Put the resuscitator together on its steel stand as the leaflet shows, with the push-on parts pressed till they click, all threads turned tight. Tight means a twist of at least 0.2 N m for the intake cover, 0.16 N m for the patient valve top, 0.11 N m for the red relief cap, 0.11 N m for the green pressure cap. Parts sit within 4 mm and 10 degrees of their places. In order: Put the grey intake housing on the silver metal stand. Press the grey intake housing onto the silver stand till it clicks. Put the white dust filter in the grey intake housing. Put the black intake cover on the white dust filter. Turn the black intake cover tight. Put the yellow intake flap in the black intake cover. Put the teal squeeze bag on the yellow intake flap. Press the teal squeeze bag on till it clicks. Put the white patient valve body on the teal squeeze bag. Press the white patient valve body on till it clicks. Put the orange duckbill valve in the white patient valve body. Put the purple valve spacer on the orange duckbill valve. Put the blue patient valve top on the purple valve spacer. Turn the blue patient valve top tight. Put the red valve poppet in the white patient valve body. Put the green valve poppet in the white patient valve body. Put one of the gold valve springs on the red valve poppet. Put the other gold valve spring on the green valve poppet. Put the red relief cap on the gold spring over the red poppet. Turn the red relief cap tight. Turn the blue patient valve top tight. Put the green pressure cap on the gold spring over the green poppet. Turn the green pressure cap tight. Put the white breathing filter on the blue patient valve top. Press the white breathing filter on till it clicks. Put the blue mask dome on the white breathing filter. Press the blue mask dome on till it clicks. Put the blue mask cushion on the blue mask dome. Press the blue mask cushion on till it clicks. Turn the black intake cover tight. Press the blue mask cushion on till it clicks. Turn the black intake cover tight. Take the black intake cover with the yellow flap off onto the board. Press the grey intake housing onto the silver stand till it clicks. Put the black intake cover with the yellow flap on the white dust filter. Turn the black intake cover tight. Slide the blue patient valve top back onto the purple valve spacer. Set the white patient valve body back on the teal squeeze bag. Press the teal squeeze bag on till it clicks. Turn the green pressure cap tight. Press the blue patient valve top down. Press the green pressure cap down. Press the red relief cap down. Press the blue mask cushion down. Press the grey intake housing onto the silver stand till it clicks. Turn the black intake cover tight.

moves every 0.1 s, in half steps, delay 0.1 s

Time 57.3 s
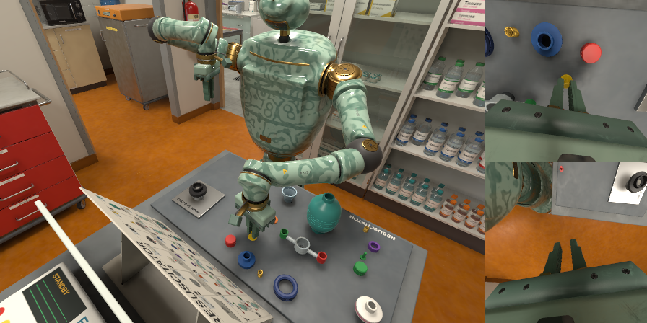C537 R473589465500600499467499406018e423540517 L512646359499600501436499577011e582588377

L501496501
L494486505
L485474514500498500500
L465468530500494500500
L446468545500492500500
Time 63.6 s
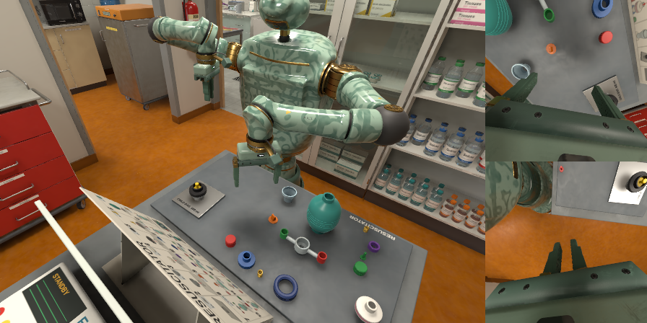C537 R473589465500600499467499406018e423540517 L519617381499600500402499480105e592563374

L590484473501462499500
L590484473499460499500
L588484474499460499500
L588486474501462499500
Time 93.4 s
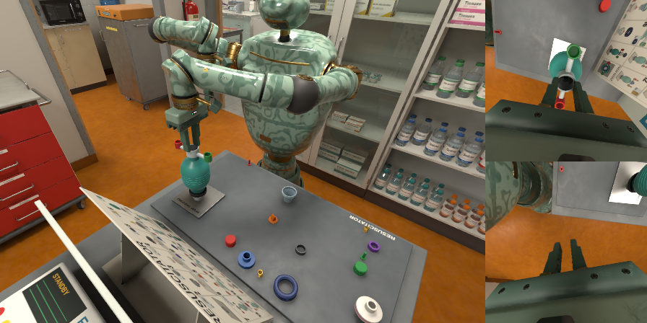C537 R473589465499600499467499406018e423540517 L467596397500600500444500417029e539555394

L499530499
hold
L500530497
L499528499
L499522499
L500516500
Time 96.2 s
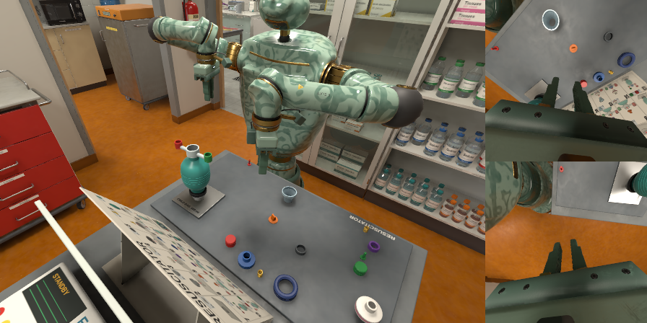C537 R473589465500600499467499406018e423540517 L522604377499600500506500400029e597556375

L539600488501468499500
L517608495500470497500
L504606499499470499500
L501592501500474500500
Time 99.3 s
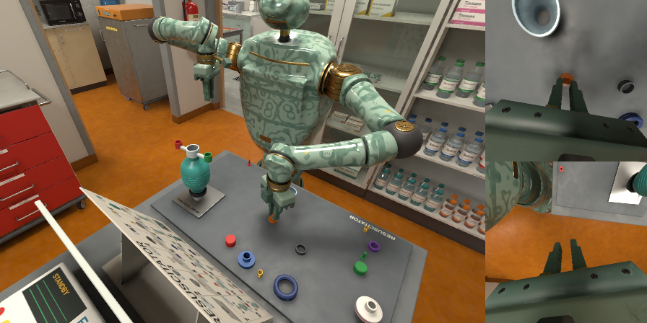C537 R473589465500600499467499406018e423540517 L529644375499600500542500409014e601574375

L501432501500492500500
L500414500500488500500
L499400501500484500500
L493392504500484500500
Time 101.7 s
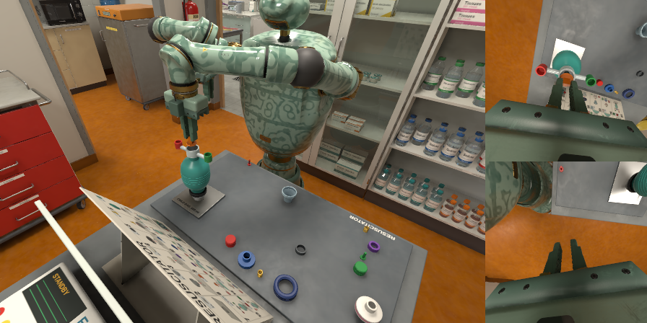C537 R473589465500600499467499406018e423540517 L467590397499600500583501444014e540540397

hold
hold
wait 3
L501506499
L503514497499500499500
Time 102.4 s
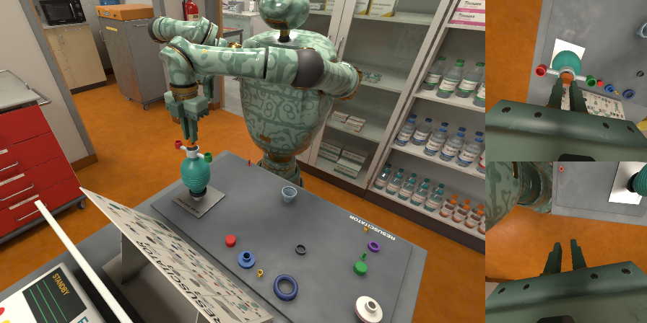C537 R473589465500600499467499406018e423540517 L467590397500600500583501444014e540540397

L503520500
L501522501
L501522501
L501522501
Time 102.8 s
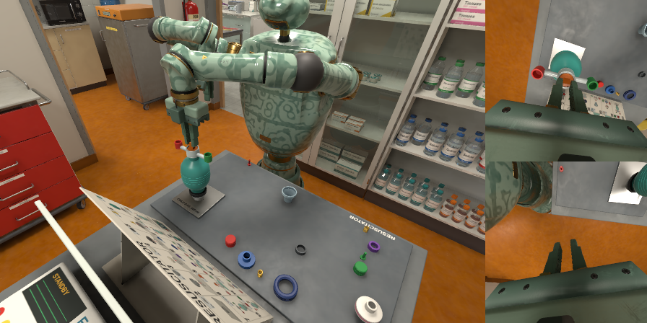C537 R473589465500600499467499406018e423540517 L468595397500600500583500444014e540542396

hold
L500504500
hold
hold
hold
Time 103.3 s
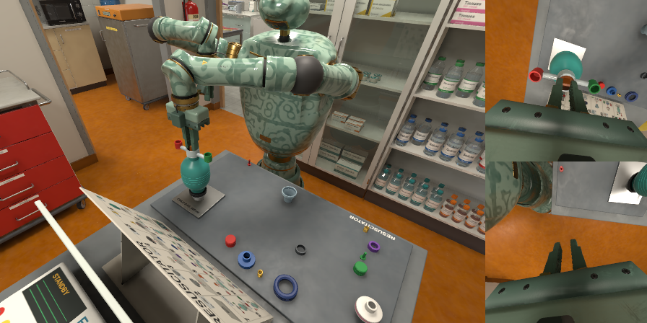C537 R473589465500600499467499406018e423540517 L468597397500600500583500444014e540543396

hold
hold
L501498501500500500528
hold
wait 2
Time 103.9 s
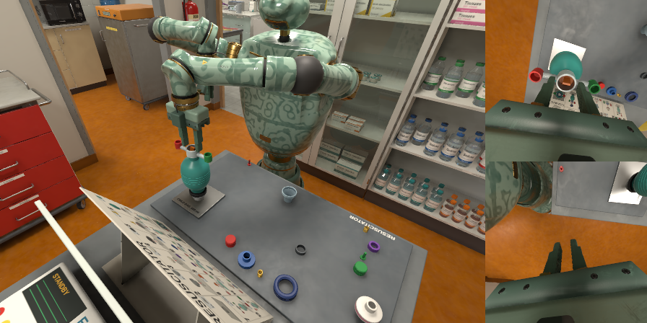C537 R473589465500600499467499406018e423540517 L468597397500600500583500444042e540543396

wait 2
L500490500
L500476500
L509454497
L523436495
L547446486501502499500
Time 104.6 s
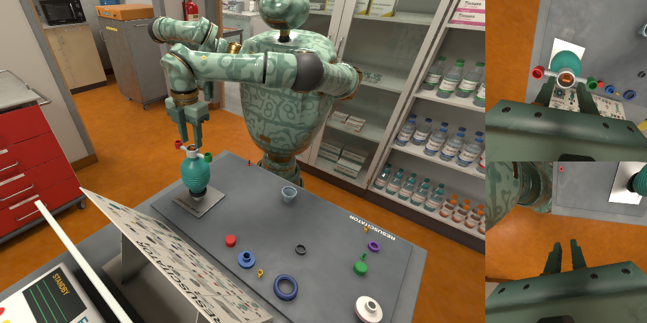C537 R473589465500600499467499406018e423540517 L469590397500600500583500444042e542539396

L576482475
L593516467503502497500
L600536463
L600542466503502497500
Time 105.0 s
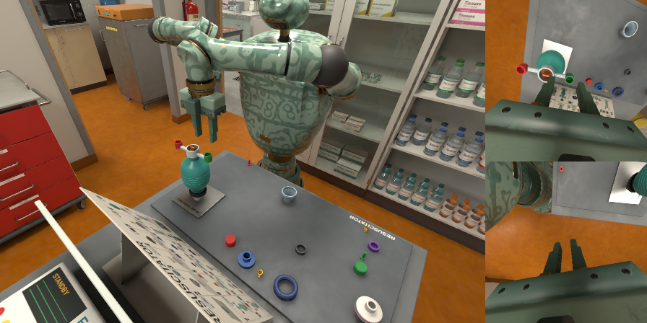C537 R473589465500600499467499406018e423540517 L484588391501600501582500443042e558538386

L600546469
L599546467503502497500
L599546467503502497500
L600546466503504497500
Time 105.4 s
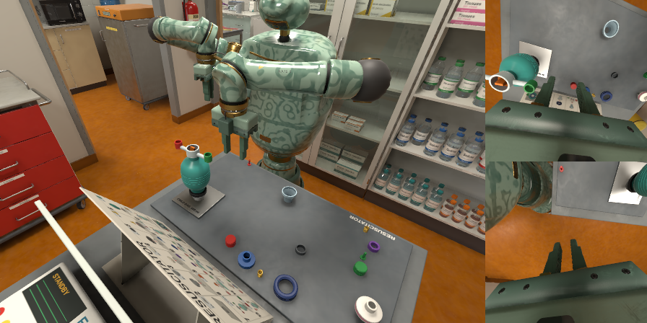C537 R473589465500600499467499406018e423540517 L504597384502600502581500442042e578543379

L599546467
L599544467503502497500
L599544467503502497500
L599544467503502497500
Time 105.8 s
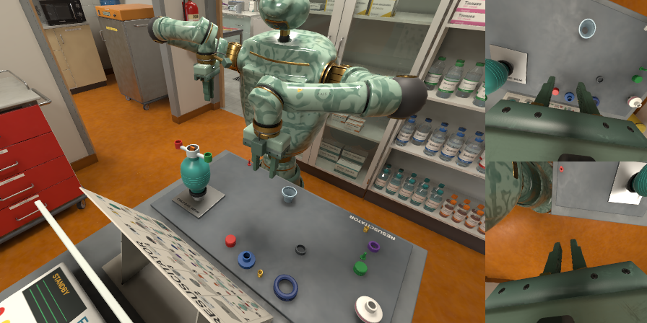C537 R473589465500600499467499406018e423540517 L524606377503600504580500440042e598551376

L597544469
L597544469503502497500
L597542466
L597542466502502496500
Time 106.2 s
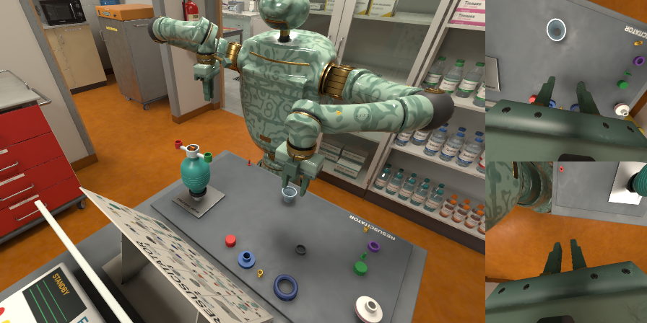C537 R473589465500600499467499406018e423540517 L544616370504600506579501439042e616558379

L597544469502502496500
L597544469
L597542469501502499500
L597542469501502499500
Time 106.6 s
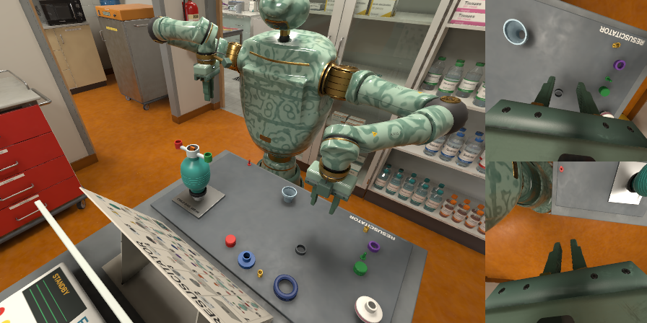C537 R473589465500600499467499406018e423540517 L564625362505600507578500438042e631564386

L596542467503502497500
L596542467502502496500
L594540469500502497500
L584536473501502499500
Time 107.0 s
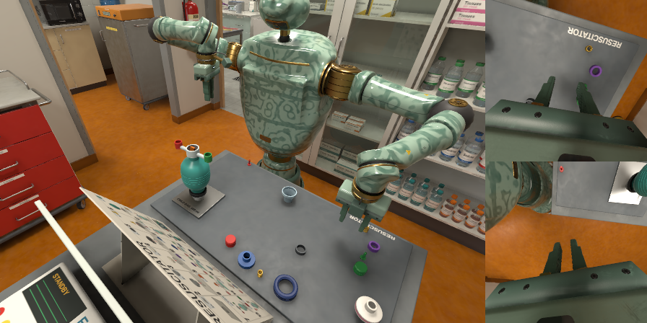C537 R473589465500600499467499406018e423540517 L584634355507599509577500437042e640567393

L570530478501502499500
L549528484
L529526492
L510520496
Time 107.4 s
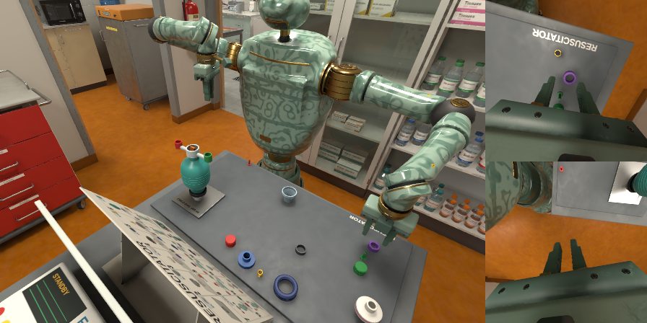C537 R473589465500600499467499406018e423540517 L597641351507599510577501436042e643568396

L504508499
hold
hold
hold
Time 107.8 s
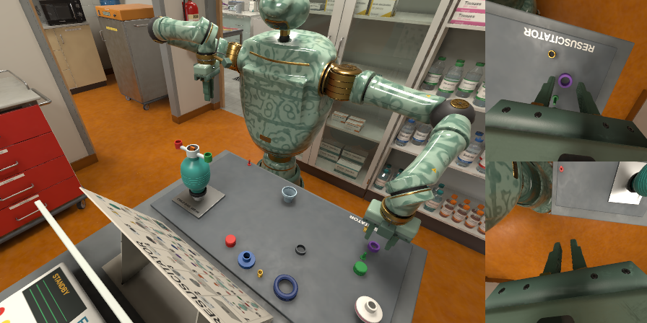C537 R473589465499600499467499406018e423540517 L598643350507599509577500436042e643569396

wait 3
L500500500
L500502500
L497512500
L497520500500502500500
L497524500
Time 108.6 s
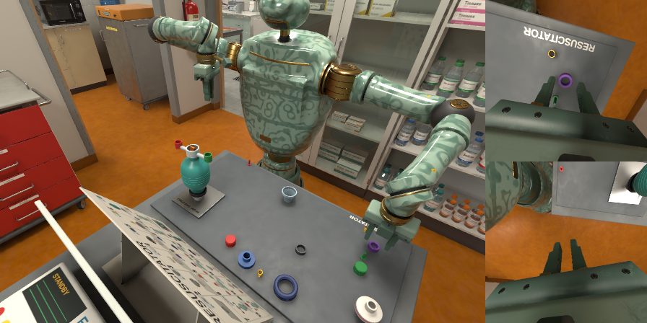C537 R473589465499600499467499406018e423540517 L598644350507599509577500436042e642569395

L500520500
hold
L500502500
hold
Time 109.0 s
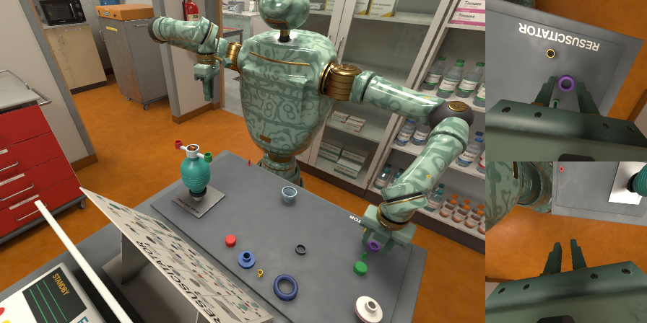C537 R473589465499600499467499406018e423540517 L597648350507599509576500435042e641569394

hold
L501500501500500500484
hold
hold
hold
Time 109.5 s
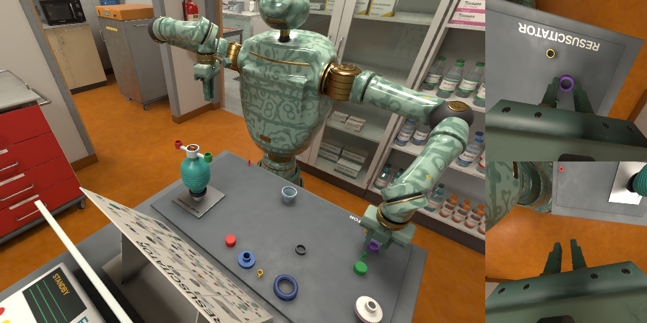C537 R473589465500600499467499406018e423540517 L598648350507599509576500435029e641569394

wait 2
L499496501
L493486504
L483472505500504500500
L460464513500514500500
L436462522500524500500
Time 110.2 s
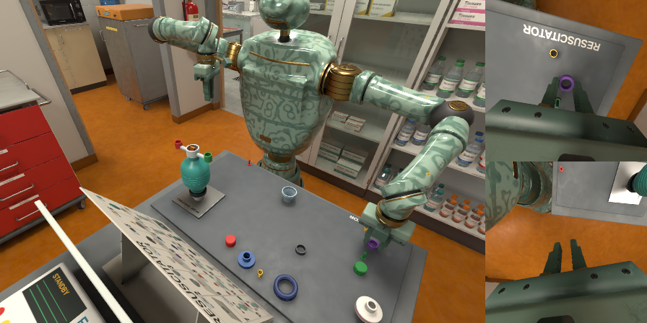C537 R473589465499600499467499406018e423540517 L595644351508599509575500434029e641569394

L417458529500530500500
L407454533500532500500
L406452534500532500500e453486465
L406452534500532500500e446480463
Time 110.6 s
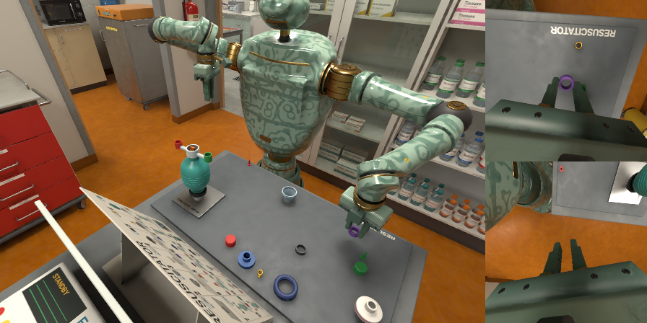C537 R473589465499600500467499406018e423540517 L578635357510599507559500419029e634567388

L407452533500532500500e440478463
L406452534501534501500e433478464
L404452533501534501500
L404452533501534501500
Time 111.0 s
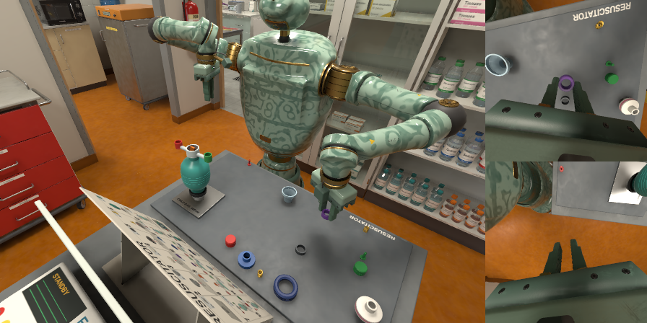C537 R473589465499600499467499406018e423540517 L558625364511599504538500407029e620562381

L406452534500534500500
L406452534500532500500
L406452534500532500500
L406452534501534501500
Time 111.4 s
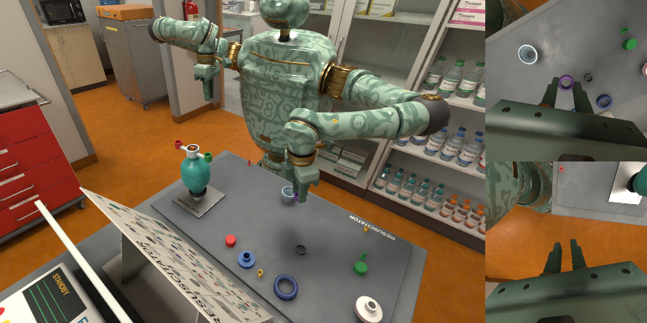C537 R473589465499600500467499406018e423540517 L539616372512599501515500401029e602556376

L406452534501534501500
L406452534500532500500
L407450533499532501500
L407452533500534503500
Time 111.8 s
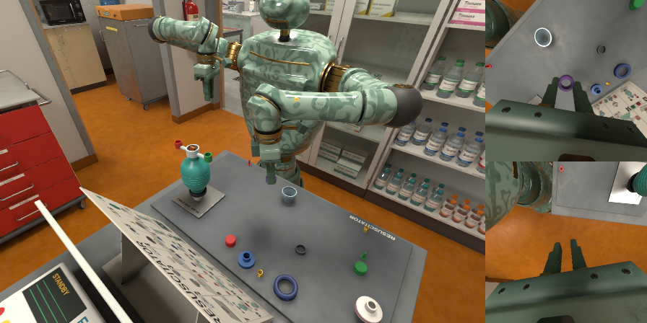C537 R473589465499600500467499406018e423540517 L519605379513599499490500400029e582550376

L407452533501534501500
L404452533500532500500
L406452534499532501500
L406452534499532501500
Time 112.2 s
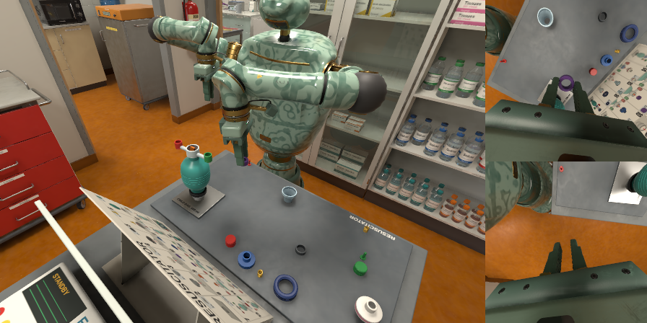C537 R473589465499600500467499406018e423540517 L499596386512599496467500406029e563545382

L407452533499534501500
L407454533500534500500
L407460533500532500500
L416472530499530501500
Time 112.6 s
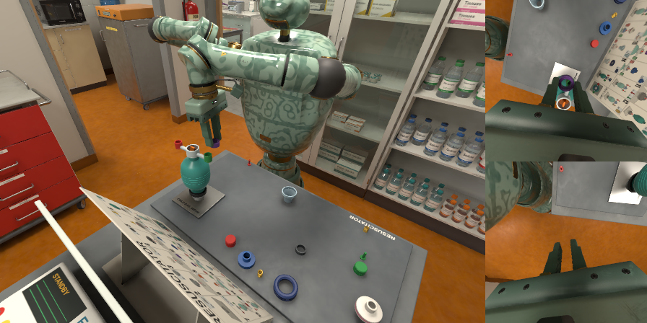C537 R473589465499600500467499406018e423540517 L480586393511599494445501417029e543542394

L436504522500526503500
L461536512499522501500
L483544502499514501500
L497534500
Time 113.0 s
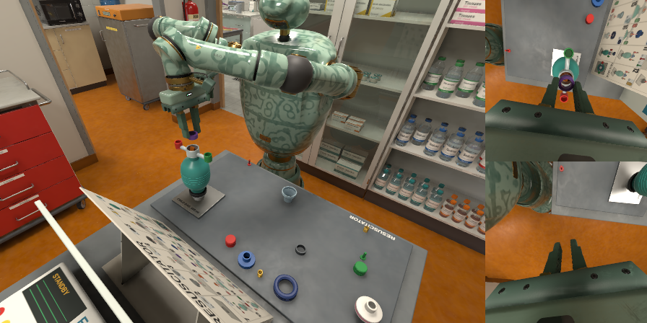C537 R473589465499600499467499406018e423540517 L468588397509599492431500428029e534547400

L503518500
hold
hold
L500498500
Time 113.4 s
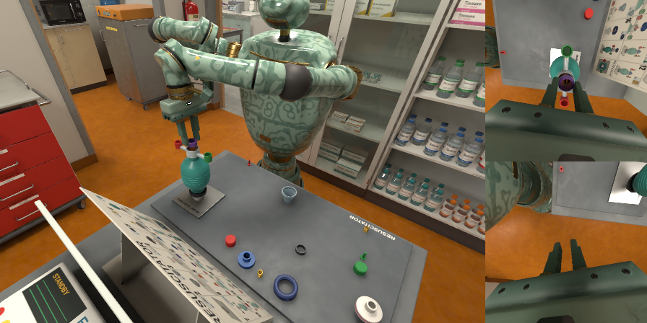C537 R473589465500600499467499406018e423540517 L467592397509599491430500428029e535548399

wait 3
L501506501
L500512503501502501500
L500516503
L500514503
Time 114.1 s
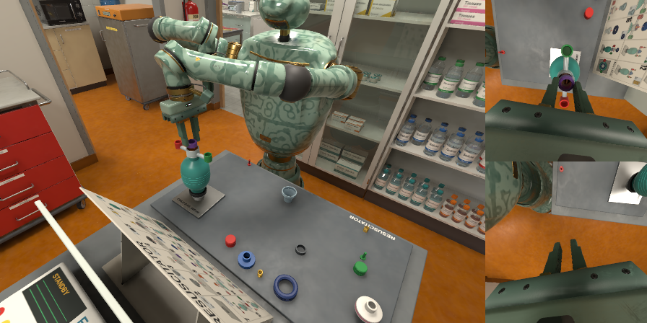C537 R473589465500600499467499406018e423540517 L467593397508599492430500429029e535550399

L501514501
L501512501
hold
hold
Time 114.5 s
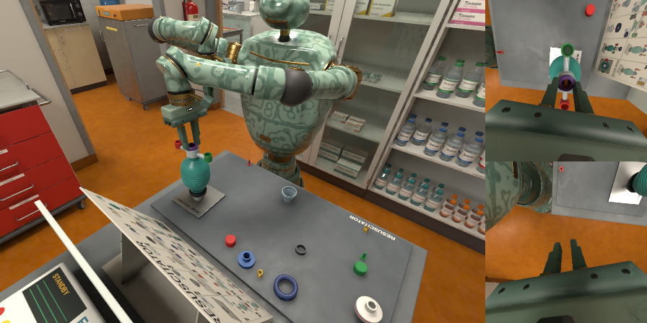C537 R473589465500600499467499406018e423540517 L467596398508599492429500429029e535551398

hold
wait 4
L500500500500500500530
hold
hold
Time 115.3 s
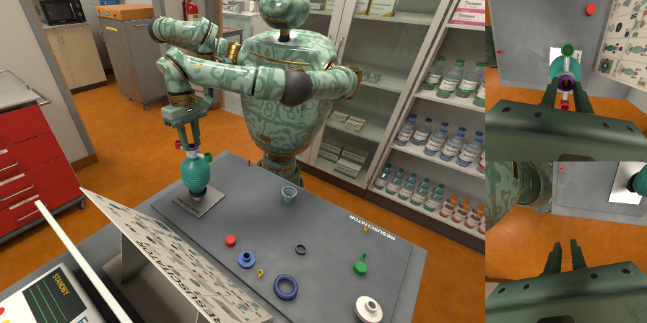C537 R473589465500600499467499406018e423540517 L467596397508599492430500429057e535551398

L501498501
hold
hold
L501492501
L501476501
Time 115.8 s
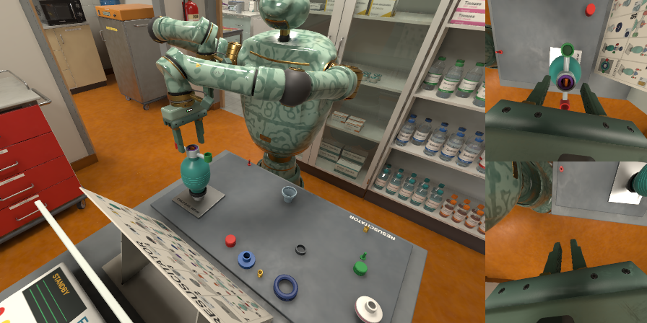C537 R473589465500600499467499406018e423540517 L467596398508599492429500429059e535551398

L507462490
L518452475501500501500
L534466454503502503500
L549496432
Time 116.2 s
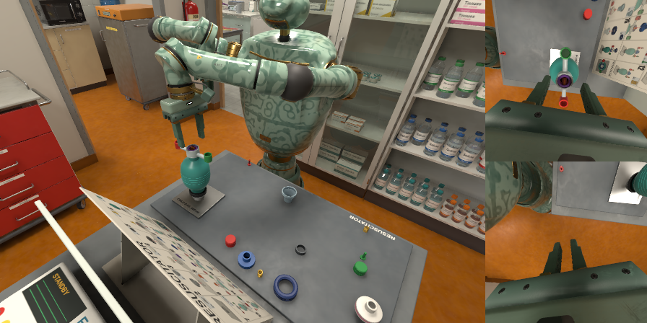C537 R473589465500600499467499406018e423540517 L470588394507599492429500429059e539547396

L557522421501502501500
L560530418503502503500
L559532420503504503500
L560532418
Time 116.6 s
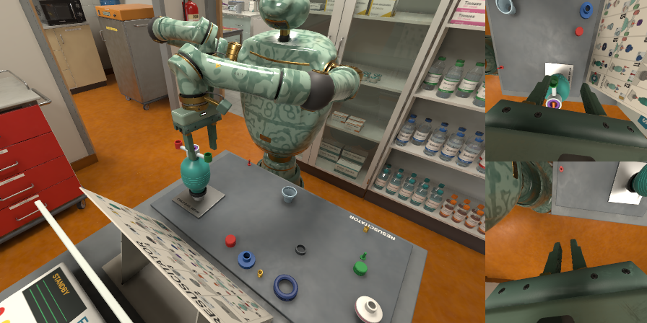C537 R473589465500600499467499406018e423540517 L481592378505600494428499431059e551552386

L559532420501502501500
L559532420503502503500
L559532420503502503500
L559530420501502501500
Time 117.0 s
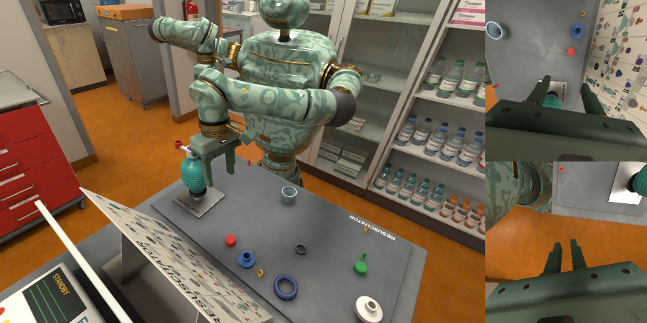C537 R473589465500600499467499406018e423540517 L493599360503600496427499432059e562559380

L556538422501504501500
L553550428503504503500
L544568442
L531584460501502501500
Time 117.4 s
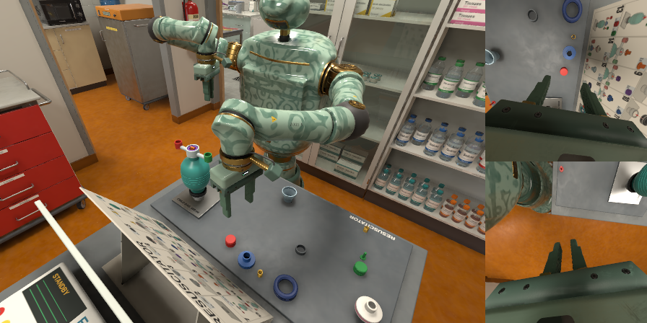C537 R473589465500600499467499406018e423540517 L504609344501600498425499434059e568567377

L518594478501502501500
L507596490501502501500
L501588499501502501500
L500572503501502501500
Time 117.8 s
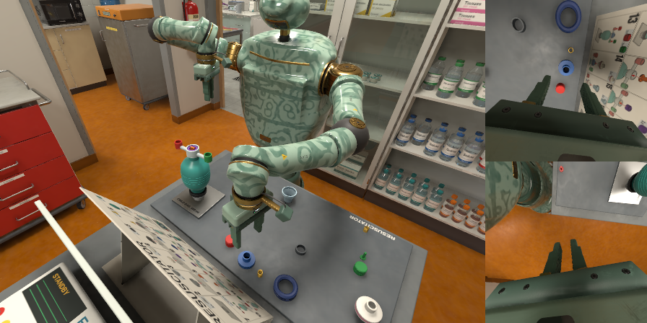C537 R473589465500600499467499406018e423540517 L507628340500600500424500435059e569578378

L500554503501502501500
L500538503
L500522500
L501508501
